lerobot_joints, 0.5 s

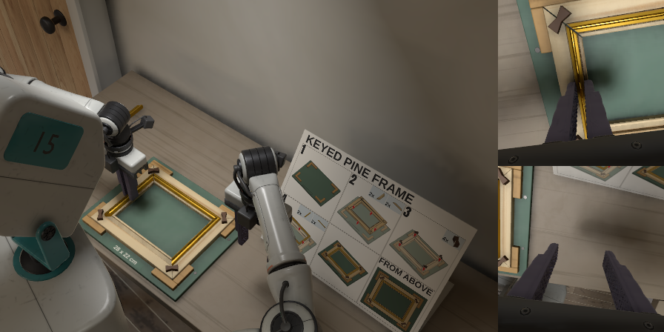R joints 108 24 -87 91 -73 99 -129, 450 -80 1019, 0 0 -100, 32 -95 0, 64. L joints 117 76 -116 132 -85 86 71, 326 307 891, -1 0 -100, 29 -96 0, 11. Torso joints 310. Base. Camera 52 -653 2071, 36 55 -75, 83 -56 -1
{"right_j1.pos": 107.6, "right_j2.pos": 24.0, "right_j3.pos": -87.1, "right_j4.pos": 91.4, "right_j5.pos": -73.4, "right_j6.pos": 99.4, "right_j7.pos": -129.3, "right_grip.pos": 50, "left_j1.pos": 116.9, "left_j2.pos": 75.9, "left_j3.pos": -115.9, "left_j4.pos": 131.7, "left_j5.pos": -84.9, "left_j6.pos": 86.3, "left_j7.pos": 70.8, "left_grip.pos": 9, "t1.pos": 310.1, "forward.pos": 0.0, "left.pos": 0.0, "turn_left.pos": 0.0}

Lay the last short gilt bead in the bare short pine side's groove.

{"right_j1.pos": 107.6, "right_j2.pos": 24.0, "right_j3.pos": -87.1, "right_j4.pos": 91.4, "right_j5.pos": -73.4, "right_j6.pos": 99.4, "right_j7.pos": -129.3, "right_grip.pos": 50, "left_j1.pos": 116.9, "left_j2.pos": 75.9, "left_j3.pos": -115.9, "left_j4.pos": 131.8, "left_j5.pos": -84.9, "left_j6.pos": 86.4, "left_j7.pos": 70.8, "left_grip.pos": 28, "t1.pos": 309.9, "forward.pos": -0.1, "left.pos": 0.1, "turn_left.pos": 0.0}
